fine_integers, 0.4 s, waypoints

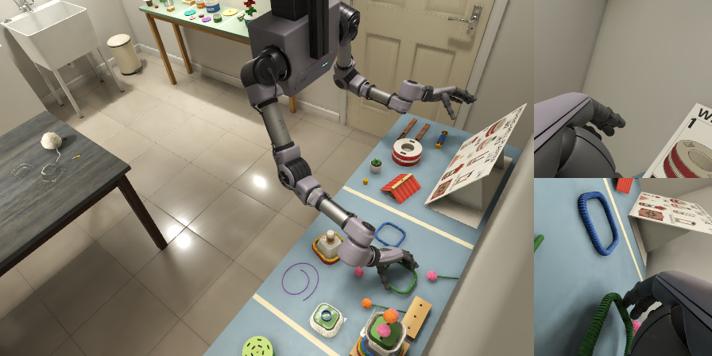R 648 -283 36, 59 2 -80, 4 100 6, 95, tips 16 -12 123, 25 100 124, 5 96 125, -15 89 122, -37 89 109. L 486 428 192, 86 -3 -51, -16 -96 -22, 96, tips 15 12 123, 26 -105 124, 5 -106 125, -16 -106 122, -40 -102 103. Base. Camera 838 -886 1151, -54 42 -73, 71 70 -13
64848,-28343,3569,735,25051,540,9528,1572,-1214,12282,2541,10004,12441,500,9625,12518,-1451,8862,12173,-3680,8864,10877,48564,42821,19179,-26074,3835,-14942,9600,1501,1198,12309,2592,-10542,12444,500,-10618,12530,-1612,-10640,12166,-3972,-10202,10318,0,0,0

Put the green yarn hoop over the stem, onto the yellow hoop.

64882,-28344,6979,731,25046,558,8033,1568,186,12584,2449,9005,12592,500,9196,12527,-1494,8838,12174,-3663,8850,10881,48586,42799,19193,-26074,3832,-14937,9600,1500,1195,12310,2592,-10540,12445,500,-10616,12531,-1612,-10639,12166,-3972,-10201,10319,-22,-23,-1
